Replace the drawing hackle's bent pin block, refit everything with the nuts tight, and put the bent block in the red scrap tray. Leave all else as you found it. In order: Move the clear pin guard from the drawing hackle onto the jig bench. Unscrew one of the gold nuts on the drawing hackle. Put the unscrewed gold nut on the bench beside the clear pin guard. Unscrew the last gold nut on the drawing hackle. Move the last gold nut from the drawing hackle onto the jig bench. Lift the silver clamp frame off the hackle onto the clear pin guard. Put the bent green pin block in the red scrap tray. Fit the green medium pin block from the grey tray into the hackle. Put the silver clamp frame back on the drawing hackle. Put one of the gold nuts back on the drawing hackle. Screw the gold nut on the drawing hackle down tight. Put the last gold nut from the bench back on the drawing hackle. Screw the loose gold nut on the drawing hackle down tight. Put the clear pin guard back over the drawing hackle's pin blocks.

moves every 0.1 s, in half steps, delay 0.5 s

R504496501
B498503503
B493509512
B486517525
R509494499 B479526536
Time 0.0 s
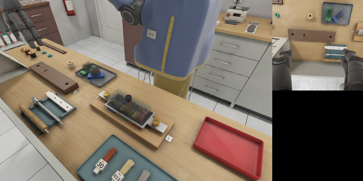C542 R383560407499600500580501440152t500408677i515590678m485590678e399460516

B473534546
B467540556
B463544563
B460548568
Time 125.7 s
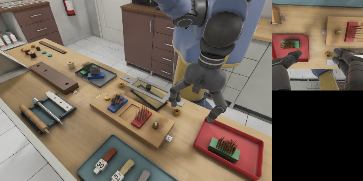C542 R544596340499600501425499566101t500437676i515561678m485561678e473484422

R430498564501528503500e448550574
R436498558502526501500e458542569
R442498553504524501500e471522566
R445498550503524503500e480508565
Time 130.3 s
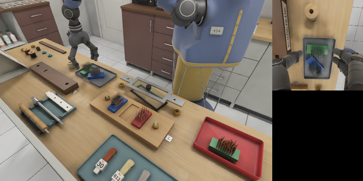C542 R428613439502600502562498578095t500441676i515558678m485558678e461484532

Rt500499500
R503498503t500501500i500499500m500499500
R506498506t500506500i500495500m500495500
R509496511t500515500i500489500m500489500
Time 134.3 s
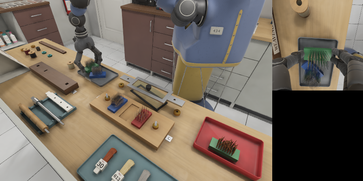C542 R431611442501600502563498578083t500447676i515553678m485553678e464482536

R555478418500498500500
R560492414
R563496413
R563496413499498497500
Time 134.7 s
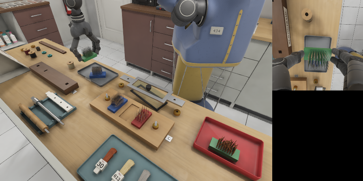C542 R434594439501600501563498578083t500447676i515553678m485553678e470474536

R562496415
R561496416498498499500
R562496415
R562496415
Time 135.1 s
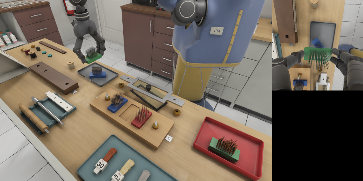C542 R446591421500600502562498578083t500447676i515553678m485553678e465474523

R562496415
R560494416498498499500
R560494416
R560494414
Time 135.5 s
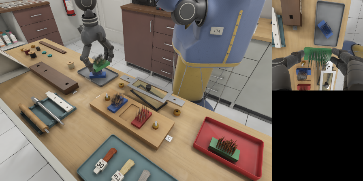C542 R460591401500600502561498579083t500447676i515553678m485553678e460475506

R560494414
R560496416497498497500
R560500416
R554508420498500499500
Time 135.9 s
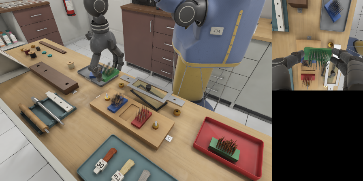C542 R475590380500600502560498580083t500447676i515553678m485553678e460473485

R541542443
R522574469
R507578490
R502564501
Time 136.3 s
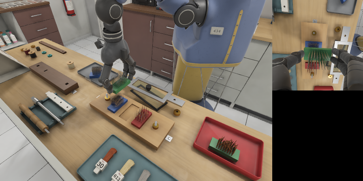C542 R486591363501600502560497580083t500447676i515553678m485553678e465470465

R501542504
R501522503
R501508503
hold
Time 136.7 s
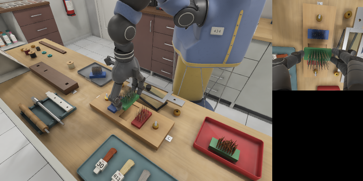C542 R492604354501600503560497580083t500447676i515553678m485553678e466474451

hold
hold
hold
hold
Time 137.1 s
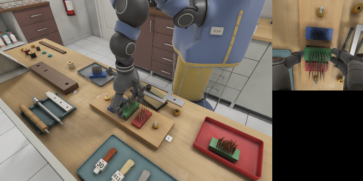C542 R492612354501600502560498580083t500447676i515553678m485553678e464477449

R501494503
hold
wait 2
R505502504497502491500
R505508506495502482500
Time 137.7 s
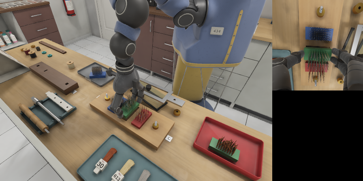C542 R492611354501600502560498580083t500447676i515553678m485553678e464477450

R500510506495500482500
R501506504497500489500
R502502501
R502500501
R497500501
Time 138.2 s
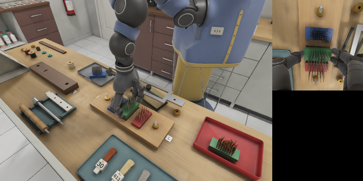C542 R493613355508600500560495580083t500447676i515553678m485553678e460482454

R493498502
R496496501499500502500
R499498502500500506500
R504500501503500511500
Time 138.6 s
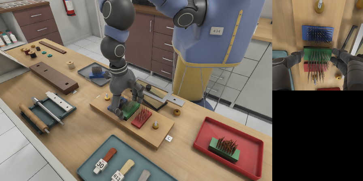C542 R492614355513599499560493580083t500447676i515553678m485553678e457485456

R506502500504500514500
R506502502502500513500
R506502502501500511500
R503502503
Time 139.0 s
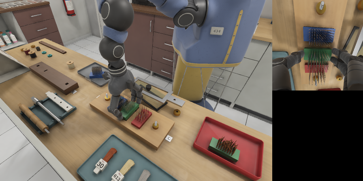C542 R491614355512599499560494580083t500447676i515553678m485553678e457485455

R503502503501502503500
hold
hold
R503502503t500527496i500479498m500478498
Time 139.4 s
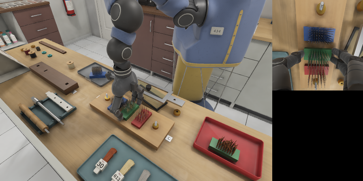C542 R492616355503600500560498580083t500447676i515553678m485553678e462480449

R503504503t500509500i500493500m500493500
R501502503t500499500i500501500m500501500
R501498503t500498500i500502500m500502500
R501484503t500497500i500503500m500503500
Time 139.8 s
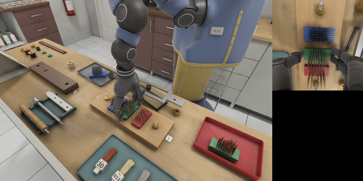C542 R492616355500600501561499580084t500447676i515553678m485553678e463479448

R502462501t500496500i500504500m500504500
R504432501t500490500i500509500m500509500
R507414504i500507500m500507500
R519416520t500494500
R534430540
R548462561500498500500
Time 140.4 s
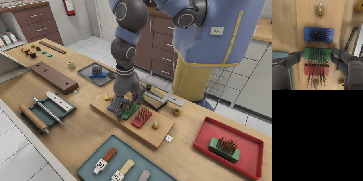C542 R492613354501600501561499579091t500444676i515557678m485557678e464478450

R560494575
R565508581500500500500
R564510578
R559524573500500500500
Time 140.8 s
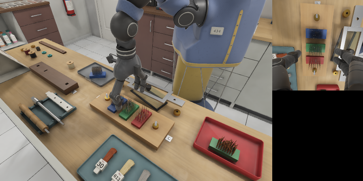C542 R496596359501600501561499579105t500435676i515563678m485563678e466471459

R550538562
R532542539
R516536517
R506520506
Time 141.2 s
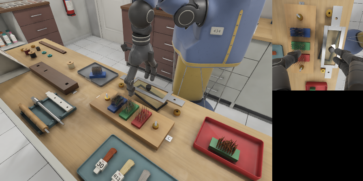C542 R508596376500600499560500580106t500435676i515563678m485563678e463471469

R503504503
hold
hold
R502512501
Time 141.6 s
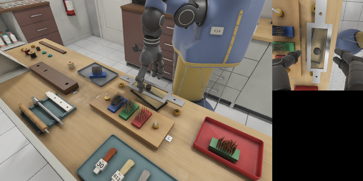C542 R515605384500600499560501580106t500435676i515563678m485563678e461475469

R502526501
R500526500
R502518501
R503508503
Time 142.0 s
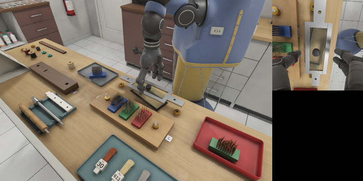C542 R515606385500600500560500580106t500435676i515563678m485563678e460476469

hold
hold
hold
R502498501t500508500i500495500m500495500
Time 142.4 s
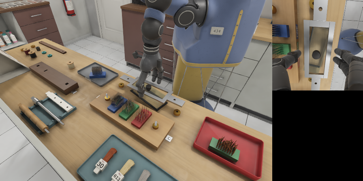C542 R515612384500600500560500580106t500435676i515563678m485563678e459478466

R502500501t500515500i500487500m500488500
Rm500488500
Rt500507500i500489500m500489500
Rt500497500i500496500m500496500
Rt500511499i500487499m500487499
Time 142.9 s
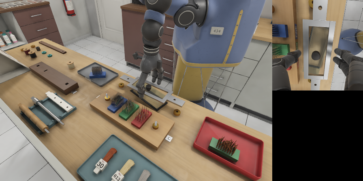C542 R515612385500600500560500580105t500435676i515563678m485563678e459478466

Rt500526497i500478498m500479498
R501496503t500532495i500476497m500477497
R501484503t500534494i500472496m500472496
R502470501t500536493
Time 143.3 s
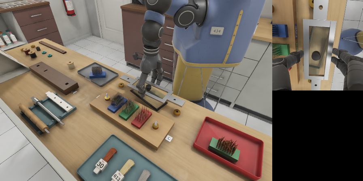C542 R515612384500600500560500580087t500444677i515553678m485554678e459478466

R501448498
R496432492
R482434476
R467450456
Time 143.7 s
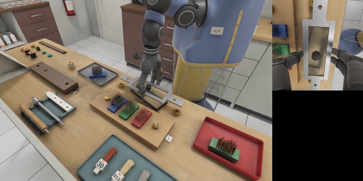C542 R515612385500600500560500580084t500445676i515551678m485551678e459478466

R457474443502498501500
R451492437
R449498436499500502500
R450498438
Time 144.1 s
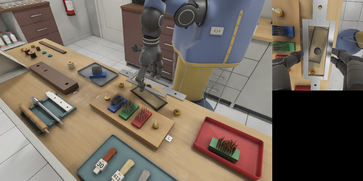C542 R513599382500600499560500580083t500445676i515551678m485551678e462473471

R452500439
R455504442
R469512459
R484520478
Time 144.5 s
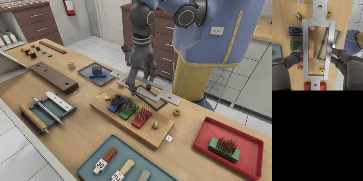C542 R501597366501600501560499580083t500445676i515551678m485551678e465471464

R494512494
hold
R503494503
hold
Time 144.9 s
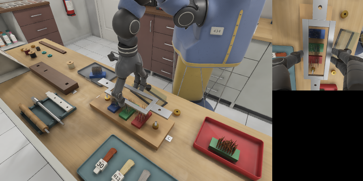C542 R493599356501600501560499580083t500445676i515551678m485551678e467472455

hold
hold
hold
R503498503500502500500
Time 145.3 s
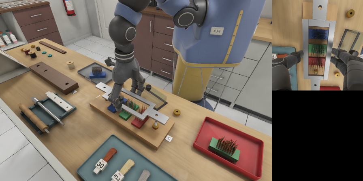C542 R492601355500600500560500580083t500445676i515551678m485551678e466473454

R503500503
R504504501
R504506501
R503506503
R501506503
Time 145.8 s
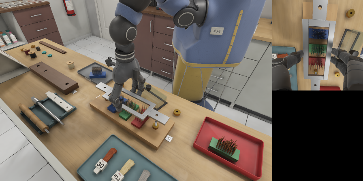C542 R492602355500600500560500580083t500445676i515551678m485551678e466473454

R501506503
R502508501
R504506501
R504506501
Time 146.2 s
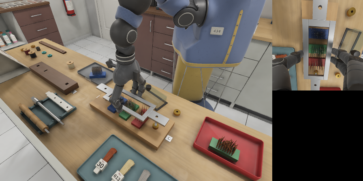C542 R493604355500600500560500580083t500445676i515551678m485551678e466474453

R501506503
R501506503
R501506503
R501506503
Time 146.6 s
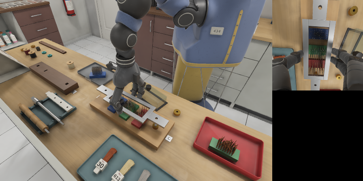C542 R492606355500600500560500580083t500445676i515551678m485551678e465475452

R501506503
R503506503
R504506501
R502506501
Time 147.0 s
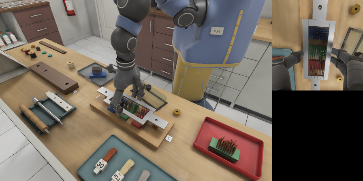C542 R492609355500600500560500580083t500445676i515551678m485551678e465476451

R501506503
R501506503
R502506501
R502506501
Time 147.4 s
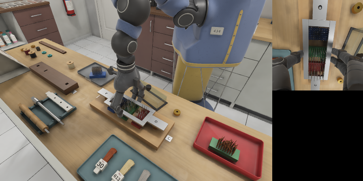C542 R493611355500600500560500580083t500445676i515551678m485551678e464477450

R503502503
R503498503
hold
hold
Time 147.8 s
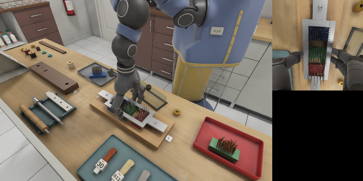C542 R492614355500600500560500580083t500445676i515551678m485551678e463478449

R502500501t500518498i500486499m500486499
Rt500499500i500499500m500499500
Rt500498500i500501500m500501500
R501496503t500498500i500503500m500503500
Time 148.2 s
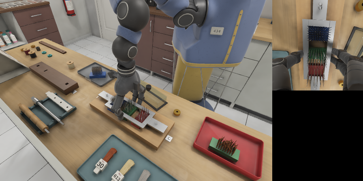C542 R493615355500600500560500580083t500445676i515551678m485551678e463479449

R501482503t500497500i500504500m500504500
R501466503t500495500i500507500m500507500
R502446501
R502434501t500498500i500504500m500504500
R502442501m500501500
R504458501t500501500
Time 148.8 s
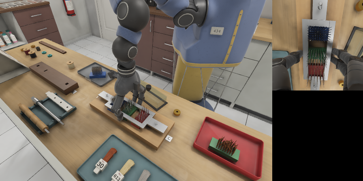C542 R493614355500600500560500580089t500442676i515554678m485554678e463478450

R502478501
R501490503
hold
hold
